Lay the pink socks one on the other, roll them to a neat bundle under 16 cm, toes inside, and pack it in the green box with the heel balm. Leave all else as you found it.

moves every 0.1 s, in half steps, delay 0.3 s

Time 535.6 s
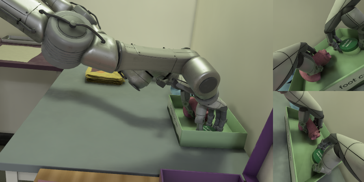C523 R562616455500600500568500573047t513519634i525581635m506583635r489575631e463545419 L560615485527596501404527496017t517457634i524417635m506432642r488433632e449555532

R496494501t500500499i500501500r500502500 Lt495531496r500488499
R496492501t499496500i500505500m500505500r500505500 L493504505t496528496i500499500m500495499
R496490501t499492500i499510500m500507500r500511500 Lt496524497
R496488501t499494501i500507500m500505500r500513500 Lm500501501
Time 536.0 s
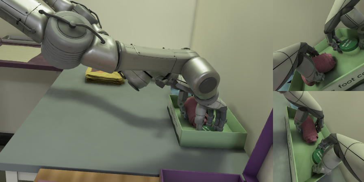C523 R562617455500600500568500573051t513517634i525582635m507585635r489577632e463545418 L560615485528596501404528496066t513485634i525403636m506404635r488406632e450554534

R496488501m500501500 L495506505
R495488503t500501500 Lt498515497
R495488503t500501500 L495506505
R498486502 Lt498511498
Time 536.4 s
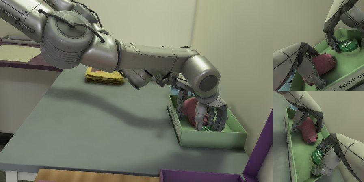C523 R562615455500600500568500573065t512510634i525591635m507592635r489589632e463545418 L560615485527596501404527496081t511499633i525402636m506402635r488402632e450553534

R498486502 L495502505t499504498
R498484502
R496484501 L495498505
R494482501 L495492503t499506499
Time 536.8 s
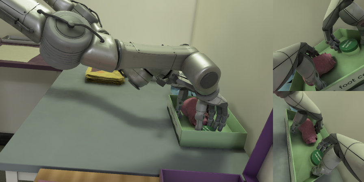C523 R562613455500600500568500573063t512511634i525591635m507591635r489591632e463545416 L560615485526596501404526496086t510504632i525402636m506403636r488402632e450553534

R494482501 L495484503t500502500
R495482503 L496476501t501494503
R495482503 L495466503t501490504
R495474503 L497456504t501489503
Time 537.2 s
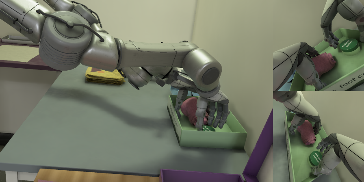C523 R562611455500600500568500573063t512511634i525591635m507591635r489591632e462545415 L559614486527596501404527496090t509508630i525402636m506403636r488402632e450554535

R496464501 L497446504
R496446501 L498434502
R494424499 L497418504
R477414492 L482412509e515480540
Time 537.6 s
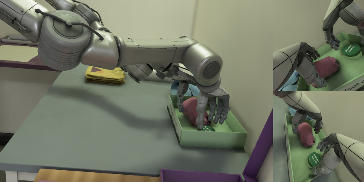C523 R562607455500600500568500573063t512511634i525591635m507591635r489591632e462544413 L559607486527596501404527496079t511498634i525402636m506403636r488402632e451553539

R451418480 L457418522
R425430469 L430430533
R410438462 L410438542
R402442459 L402442544
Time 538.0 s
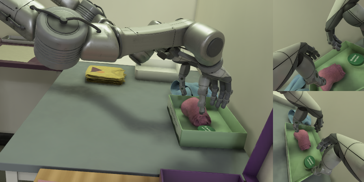C523 R559592454500600499568500573063t512511634i525591635m507591635r489591632e462542406 L557592487528596501404528496077t511496634i525402636m506403636r488402632e454550545

R400444458502500502500 L401444546
R421456468 L421456538
R456478483 L457478520
L489496506
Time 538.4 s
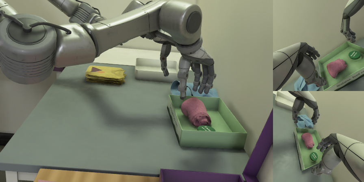C523 R542579446501600499568500573063t512511634i525591635m507591635r489591632e451544387 L540579495528596501404528496077t511496634i525402636m506403636r488402632e450555562

L502504502
hold
hold
hold
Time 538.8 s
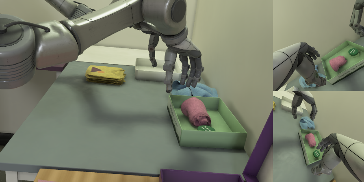C523 R534575443500600500568500573063t512511634i525591635m507591635r489591632e445543378 L532575498528596501404528496077t511496634i525402636m506403636r488402632e447558569

R494496501 L496496499
hold
hold
hold
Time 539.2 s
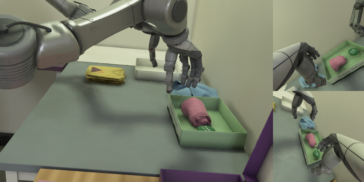C523 R534575443500600500568500573063t512511634i525591635m507591635r489591632e445543378 L532574498527596501404527496077t511496634i525402636m506403636r488402632e447558568

hold
hold
hold
hold
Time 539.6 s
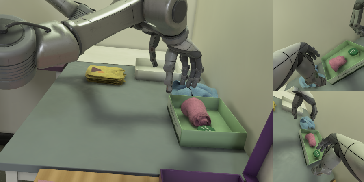C523 R534575443500600500568500573063t512511634i525591635m507591635r489591632e445543378 L533575498527596501404527496077t511496634i525402636m506403636r488402632e447557568

hold
hold
hold
hold
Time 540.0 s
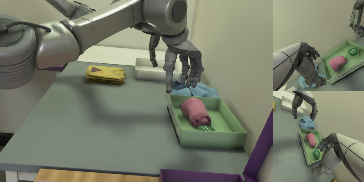C523 R534575443500600500568500573063t512511634i525591635m507591635r489591632e445543378 L533574498527596501404527496077t511496634i525402636m506403636r488402632e447557568

hold
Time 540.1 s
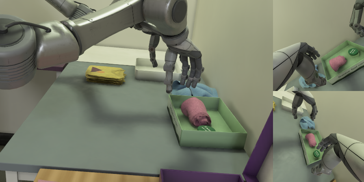C523 R534575443500600500568500573063t512511634i525591635m507591635r489591632e445543378 L533574498527596501404527496077t511496634i525402636m506403636r488402632e447557568

hold
hold
hold
hold
R498496502
done
